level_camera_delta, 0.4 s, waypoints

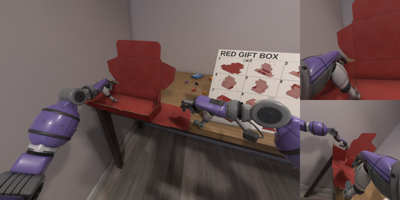R 152 304 327, -39 86 32, -67 -50 55, 31, tips 16 15 107, 16 78 107, 6 43 74, -10 40 66. L -189 307 532, 51 72 47, 11 49 -87, 64, tips 15 7 123, 15 -101 125, 6 -44 74, -10 -40 66. Base. Head 6 34. Camera 350, 0 56 83, 100 0 0

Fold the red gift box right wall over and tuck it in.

R482551505499500500500t500500500i500500500m500500499r500500500 L501513501498500501485t496501499i500510502m500500501r500500500 B500500500
